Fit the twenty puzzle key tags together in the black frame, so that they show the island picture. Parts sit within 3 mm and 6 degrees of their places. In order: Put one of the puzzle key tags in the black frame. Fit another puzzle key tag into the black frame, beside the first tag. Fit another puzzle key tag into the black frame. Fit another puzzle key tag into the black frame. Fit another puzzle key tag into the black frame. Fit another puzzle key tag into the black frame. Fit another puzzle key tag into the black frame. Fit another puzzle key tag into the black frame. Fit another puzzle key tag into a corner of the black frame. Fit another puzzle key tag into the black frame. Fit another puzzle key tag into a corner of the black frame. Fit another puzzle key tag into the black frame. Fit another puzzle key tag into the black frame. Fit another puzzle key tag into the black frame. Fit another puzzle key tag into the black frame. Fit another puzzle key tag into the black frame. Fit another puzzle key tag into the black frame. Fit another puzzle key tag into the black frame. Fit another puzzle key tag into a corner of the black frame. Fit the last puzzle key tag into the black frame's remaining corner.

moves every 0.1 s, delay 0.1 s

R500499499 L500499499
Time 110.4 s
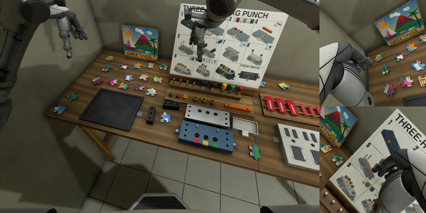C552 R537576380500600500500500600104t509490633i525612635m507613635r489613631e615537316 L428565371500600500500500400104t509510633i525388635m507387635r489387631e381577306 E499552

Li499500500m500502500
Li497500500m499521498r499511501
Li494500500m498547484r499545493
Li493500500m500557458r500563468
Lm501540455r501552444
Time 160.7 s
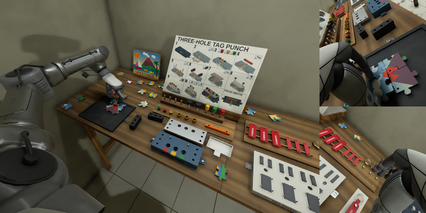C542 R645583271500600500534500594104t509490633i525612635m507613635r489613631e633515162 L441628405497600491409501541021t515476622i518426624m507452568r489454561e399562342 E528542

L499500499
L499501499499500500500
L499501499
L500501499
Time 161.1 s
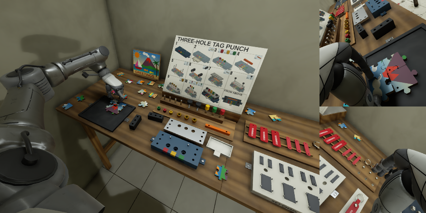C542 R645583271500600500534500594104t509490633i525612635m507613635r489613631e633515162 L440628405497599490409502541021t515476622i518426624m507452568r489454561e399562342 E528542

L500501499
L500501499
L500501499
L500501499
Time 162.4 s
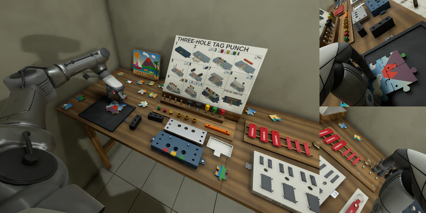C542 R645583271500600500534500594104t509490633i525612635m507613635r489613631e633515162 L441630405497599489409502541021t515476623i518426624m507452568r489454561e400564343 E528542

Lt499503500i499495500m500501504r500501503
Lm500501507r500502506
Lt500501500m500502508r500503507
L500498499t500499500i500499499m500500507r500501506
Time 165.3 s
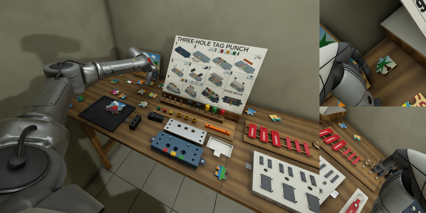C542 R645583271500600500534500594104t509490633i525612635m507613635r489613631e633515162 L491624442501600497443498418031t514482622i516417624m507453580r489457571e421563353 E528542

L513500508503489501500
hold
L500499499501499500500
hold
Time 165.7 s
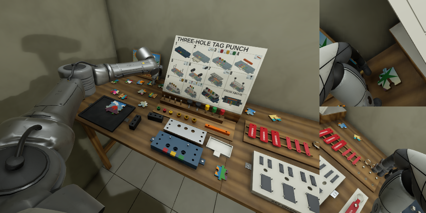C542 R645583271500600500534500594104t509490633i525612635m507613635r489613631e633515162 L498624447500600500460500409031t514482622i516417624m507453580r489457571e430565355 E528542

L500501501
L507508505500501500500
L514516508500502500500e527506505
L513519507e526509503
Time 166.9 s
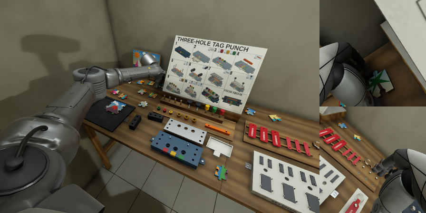C542 R645583271500600500534500594104t509490633i525612635m507613635r489613631e633515162 L503633450500600500458500409031t514482622i516417624m507453580r489457571e439569356 E528542

Lt501495500i501505500
Lt500498500i500505500
Li500505500
Lt500498500i500505500
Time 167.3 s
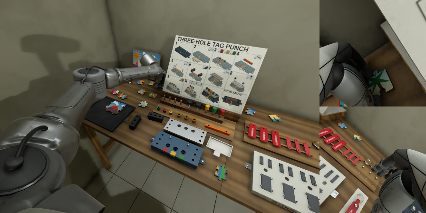C542 R645583271500600500534500594104t509490633i525612635m507613635r489613631e633515162 L503633450500600500458500409023t515477622i517423624m507453580r489457571e439569356 E528542

Lt501495500i500501500
Lt500496499i500503499
Lt500495499i501505498m500500498r500499498
Lt500497499m500500496r500500497
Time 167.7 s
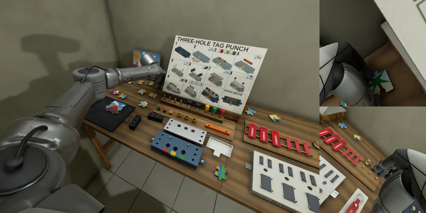C542 R645583271500600500534500594104t509490633i525612635m507613635r489613631e633515162 L503633450500600500458500409020t515475623i517425624m507453580r489457571e439569357 E528542

L499499499t500495499i501507498r500500497
L499496499t500494499m500500497r500500497
L499491499t500493499i501508498m500500497r500500497
L499485499t500492498m500500497r500500497
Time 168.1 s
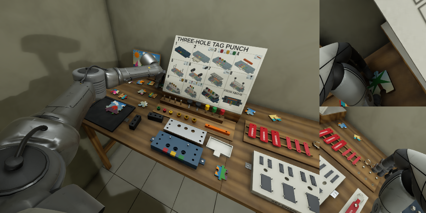C542 R645583271500600500534500594104t509490633i525612635m507613635r489613631e633515162 L502632450500600500458500409020t515476623i517426624m507453575r489456567e439569356 E528542

L500483499t501491497i502509497m500500497r500499497
L500484499t501489498i502510497m500500497
L500489499t501489497i502511496m500500497r500499498
L499495499t501489497i501511496m500499497r500499498
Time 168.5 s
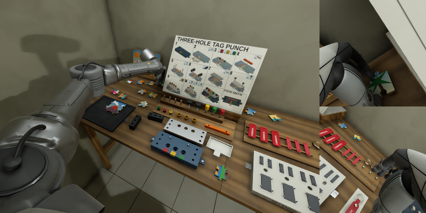C542 R645583271500600500534500594104t509490633i525612635m507613635r489613631e633515162 L503626450500600500458500409020t515476623i518426624m507453571r489455564e438566357 E528542

hold
Lt501489497m500499498r500499498
hold
hold
hold
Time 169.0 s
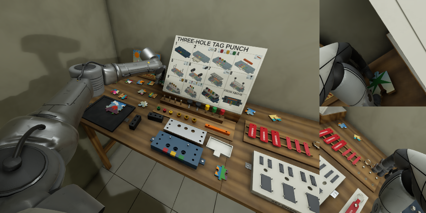C542 R645583271500600500534500594104t509490633i525612635m507613635r489613631e633515162 L503626450500600500458500409021t515476622i517426624m507451568r489454561e438566357 E528542

L498499499
hold
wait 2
L489499486500500499500
L477499472
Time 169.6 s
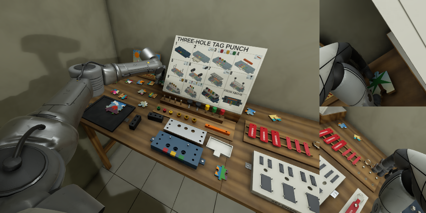C542 R645583271500600500534500594104t509490633i525612635m507613635r489613631e633515162 L502626450500600500458500409021t515476622i517426624m507451568r489454561e437566357 E528542

L467498461499500498500
L464498457e445492481
L463499455498500498500e446488478
L463500454498500498500e449486476
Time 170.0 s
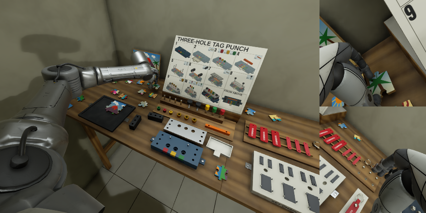C542 R645583271500600500534500594104t509490633i525612635m507613635r489613631e633515162 L491625437501600500459501409021t515476622i517426624m507451568r489454561e416564351 E528542

L463501454498500498500
L463499455498500498500
L463499454498500498500
L463499454498500498500
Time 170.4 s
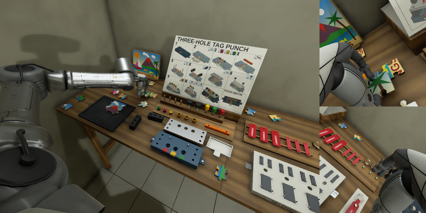C542 R645583271500600500534500594104t509490633i525612635m507613635r489613631e633515162 L476625418504600499459501409021t515476622i517426624m507451568r489454561e395558340 E528542

L463500454498500498500
L463500455498500498500
L465501457498500498500
L468502460498500498500
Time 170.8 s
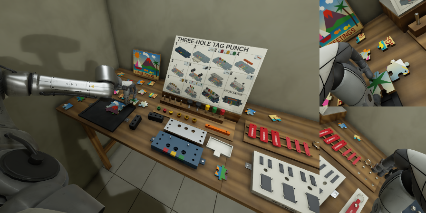C542 R645583271500600500534500594104t509490633i525612635m507613635r489613631e633515162 L463625402507600498459501409021t515476622i517426624m507451568r489454561e380548326 E528542

L474506467
L481508476
L490506487499500499500
L496502495
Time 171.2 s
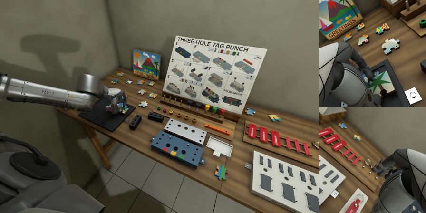C542 R645583271500600500534500594104t509490633i525612635m507613635r489613631e634515163 L450627387508600497459501409021t515476622i517426624m507451568r489454561e373538316 E528542

hold
hold
L500500499
L500501499
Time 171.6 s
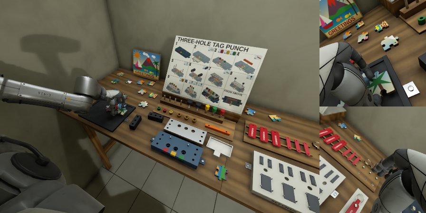C542 R645583271500600500534500594104t509490633i525612635m507613635r489613631e634515163 L449628386509599496459500409021t515476622i517426624m507451568r489454561e373537315 E528542

L500501499
L499501499
L499501499
L500502499
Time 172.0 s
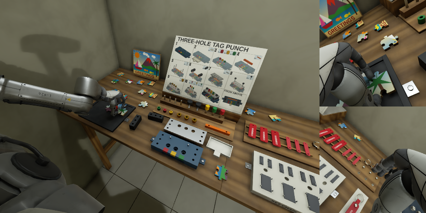C542 R645583271500600500534500594104t509490633i525612635m507613635r489613631e634515163 L449629386509599496459500409021t515476622i517426624m507451568r489454561e373538315 E528542

L500502499
hold
L499501499
hold
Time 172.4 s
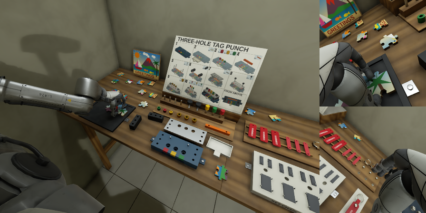C542 R645583271500600500534500594104t509490633i525612635m507613635r489613631e634515163 L449630386509599496459500409021t515476622i517426624m507451568r489454561e373538315 E528542

hold
L500499499
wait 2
L500500499
L500501499t501492498i501509497
Lt500497499i500503499
Lt500501500i500499500
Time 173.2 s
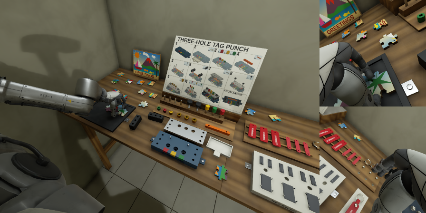C542 R645583271500600500534500594104t509490633i525612635m507613635r489613631e634515163 L450630386509599496459500409021t515476622i517426624m507451568r489454561e373539315 E528542

hold
Lt500501500i500498500
Lt499503500i499495500m500501504r500501503
Lt500502500m500501506r500501506
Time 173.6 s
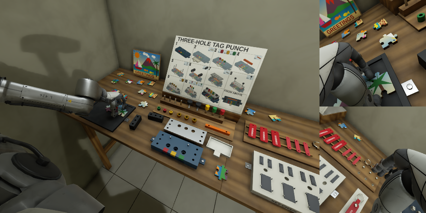C542 R645583271500600500534500594104t509490633i525612635m507613635r489613631e634515163 L450631386509599496459500409022t515476622i517425624m507451568r489454561e373539315 E528542

Lt500501500m500500506r500501506
Lm500500507r500501506
L499496499t500499500m500500506r500501505
L499492499t500501500i500499500
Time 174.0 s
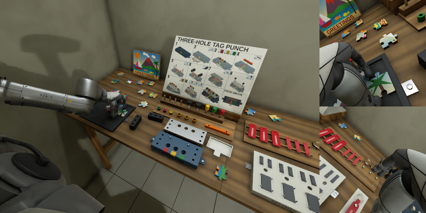C542 R645583271500600500534500594104t509490633i525612635m507613635r489613631e634515163 L450631386509599496459500409026t515478622i517421624m507452575r489455568e373539315 E528542

L500486499t500504500i500496500m500500502
L500482499i500497500
L500482499
L500485499
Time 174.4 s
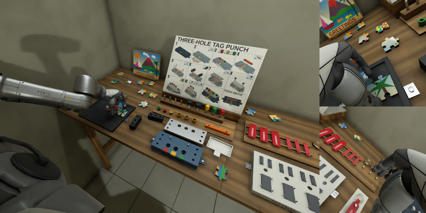C542 R645583271500600500534500594104t509490633i525612635m507613635r489613631e634515163 L449627386509599496459500409029t515480622i517418624m507453580r489456571e373535314 E528542

hold
L500497499
L500499499
hold
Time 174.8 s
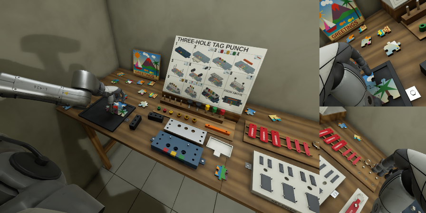C542 R645583271500600500534500594104t509490633i525612635m507613635r489613631e634515163 L449622386509600496459500409030t514482622i517417624m507453580r489456571e373533313 E528542

L502498499t500502502i500498502
L515495498499497499500t499505505i500495505
L529492497498494498500t498509508i500494507
L541489496498492498500t498508509i500492509e509521520
L548487496498491498500t498507506i500494506e514525526
